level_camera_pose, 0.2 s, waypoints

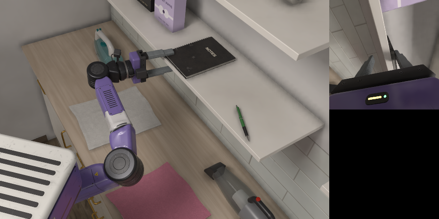R 46 802 1001, 94 0 35, 0 -100 0, 66. Camera 1292, 3 73 69, 100 -4 0
R511700500594500535500400500066

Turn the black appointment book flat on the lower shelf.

R511701499594500535500400500066
